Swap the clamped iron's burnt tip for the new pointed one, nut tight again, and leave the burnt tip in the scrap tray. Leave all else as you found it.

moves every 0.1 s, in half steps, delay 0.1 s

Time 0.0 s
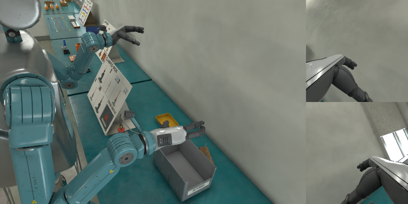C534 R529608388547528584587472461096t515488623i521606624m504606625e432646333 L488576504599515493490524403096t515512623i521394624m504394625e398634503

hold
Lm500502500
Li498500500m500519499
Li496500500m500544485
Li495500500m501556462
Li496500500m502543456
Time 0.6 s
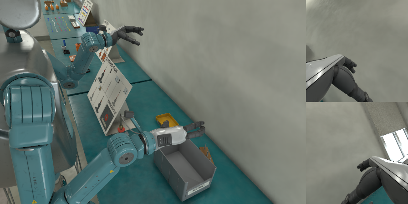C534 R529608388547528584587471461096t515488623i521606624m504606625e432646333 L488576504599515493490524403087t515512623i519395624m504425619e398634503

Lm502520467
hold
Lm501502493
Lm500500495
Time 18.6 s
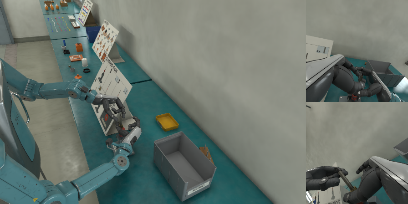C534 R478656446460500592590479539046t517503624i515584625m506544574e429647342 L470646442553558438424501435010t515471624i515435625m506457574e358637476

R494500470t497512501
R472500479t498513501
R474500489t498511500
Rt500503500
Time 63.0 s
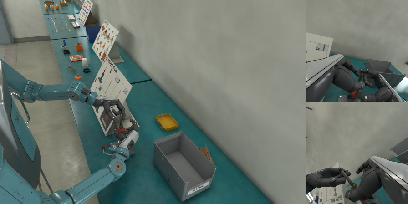C534 R475655440460500591589479540039t515509624i515584625m506544574e427648335 L470648441554557438425500434008t515470625i515437625m506457574e357638474

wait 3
Lt500495500i500504500
L501500497t500494500i500505500
Lt500494500i500505500
Lt500494500i501506500
Lt500494500i501506500
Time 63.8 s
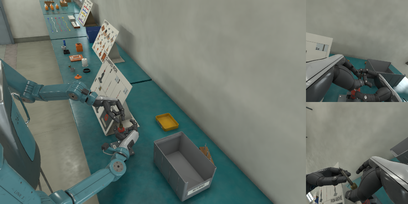C534 R475655440460500591589479540039t515509624i515584625m506544574e427648335 L471648441554557438425500434000t515464625i516441626m506457574e358638474

Lt500498499i500502499
Lt501495498i501505498m500500498
Lm500500497
Lt501493498i501506498
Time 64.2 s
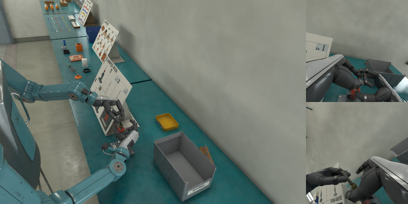C534 R475655440460500591589479540039t515509624i515584625m506544574e427648335 L471648441554557438425500434000t515463625i516443626m506457573e358638474

Lm500500497
hold
Lm500500497
hold
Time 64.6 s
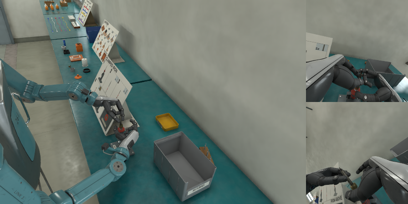C534 R475655440460500591589479540039t515509624i515584625m506544574e427648335 L471648441554557438425500434000t515462625i516443626m507456569e358638474

hold
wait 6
L501496502
R499500507 L499494503
R488502544 L498492501
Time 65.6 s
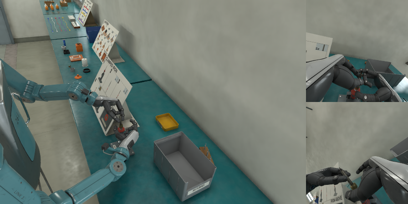C534 R475655440460500591589479540039t515509624i515584625m506544574e427648335 L471648441554557438425500434000t515463625i516443626m507456569e358638474

R479502578
R495500570e511488558
R518500532
R529500492
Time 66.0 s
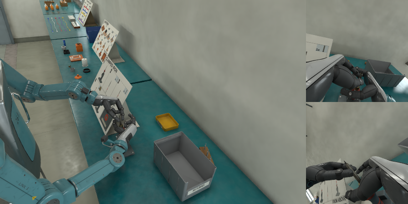C534 R473656452459499591589479540039t515509624i515584625m506544574e428647345 L470647441554557438425500434000t515463625i516443626m507456569e358638474

R531498470 L500498500
R533498460t499505500 L501498502
R528498458t499508501
R523498462t498510501
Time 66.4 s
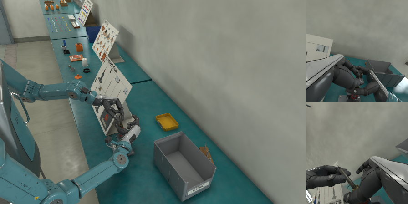C534 R477656448460500592590479539046t516503624i515584625m506544574e430646342 L470647441554557438425500434000t515462625i516442626m507456569e358638474

R516498465t498511501 L501498502
R493498473t498514500
R473500481t498515500
R473502492t498513499
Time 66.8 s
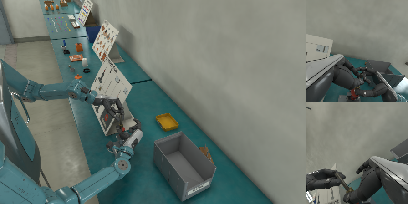C534 R479655441460500592590479539043t516505625i515584625m506544574e430647337 L471647441554557438425500434000t515462625i516442626m507456569e358638475

R488502496t500503500
Rt501496500
Rt501493500
hold
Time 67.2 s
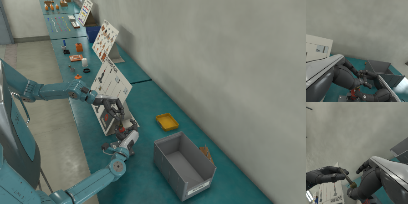C534 R475656440460500591590479539033t515515624i515584625m506544574e427648335 L471646441554557438425500434000t515462625i516443626m507456569e358638475

hold
hold
L500494500
L500488500
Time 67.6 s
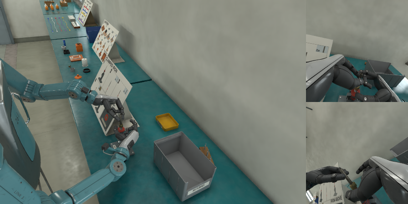C534 R475656440460500591589479540039t515510624i515584625m506544574e427648335 L471647441554557438425500434000t515462625i516443626m507456569e358638475

L500482500
L500478500
L500474500
L500474500
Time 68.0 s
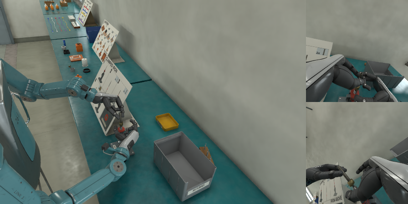C534 R475656440459500591589479540039t515510624i515584625m506544574e427648335 L471643441554557438425500434000t515462625i516442626m507456569e359637475

L500476500e510490513
L500478500e509490511
L500484500
L500490500
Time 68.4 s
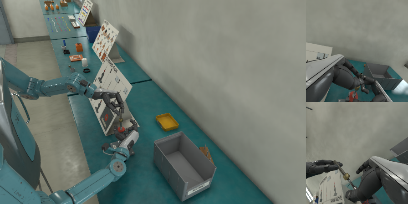C534 R475656440460500591589479540039t515510624i515584625m506544574e427648335 L471638441554557438425500434000t515462625i516442626m507456569e361636477

hold
hold
hold
Lt500495498i501507498m500500499
hold
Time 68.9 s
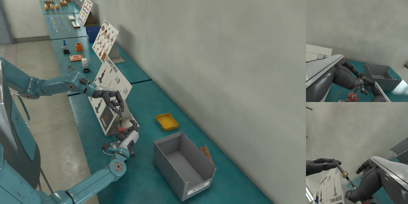C534 R475656440460500591589479540039t515510624i515584625m506544574e427648335 L471637441554557438425500434000t515462625i516442626m507456569e361635477

hold
hold
hold
Rt500507500i500494500 L500482500
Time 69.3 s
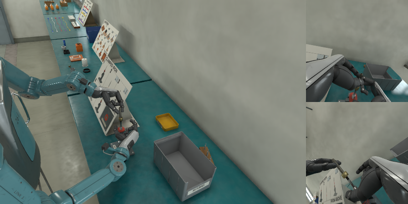C534 R475656440459500591589479540039t515510624i515584625m506544574e427648335 L471637441554557438425500434000t515463624i516443625m507456568e361635477

R500498500498498501500t500513500i500489500 L500462500
R500494500491490499500i500488500 L500448500
R497492499482480499500t500510500i500488500 L498446501
R499490498476476499500t500509500i500495500e587468455 L491450510
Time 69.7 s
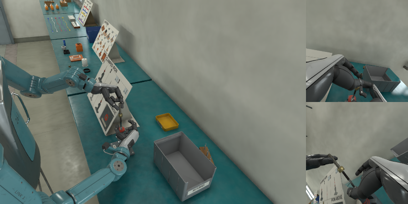C534 R475655440457502590588480543024t515520624i515575625m506544574e430647333 L470630441554557438425500434000t515463624i516443625m507456568e364634479

R499490498476476499500i500495500e591460459 L480460526
R498490501475476497500t500502500i500496500e586454473 L466474547500496500500
R496490502475474497500t500499500i500498500 L455488562500494500500
R497490499475474497500t500503499i500495499m500500499 L449498569500494500500
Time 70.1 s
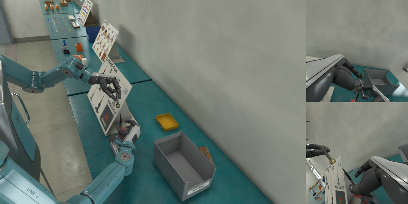C534 R474654440442517580579488560013t515528624i515568626m506544574e447640325 L467621446555557439425500433000t515463624i516443625m507456568e362630484

R499490498473478498500t500501500i500499500m500500501 L448500567500496500500
R498484501474492494500t500502500i500497500m500499500 L449498565500496500500e422462537
R498478501473506487500t500502500i500496499m500500498 L453498563500496500500
R497478499479512485500t500500501i499500500m500500501 L466498547500496500500
